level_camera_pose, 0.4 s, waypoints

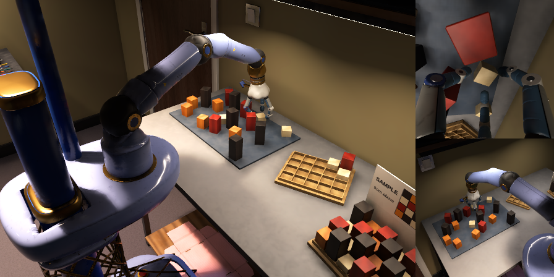R 209 767 1298, 14 99 2, 97 -14 21, 56, tips 0 -36 146, 31 18 146, -31 18 146. Base. Camera 817, -1 57 82, 100 2 0
R552692574514599502597486521056t500500500i500500500m500500500 B500500500

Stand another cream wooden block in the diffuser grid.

R552696574514599503597486521056t500501500i500499500
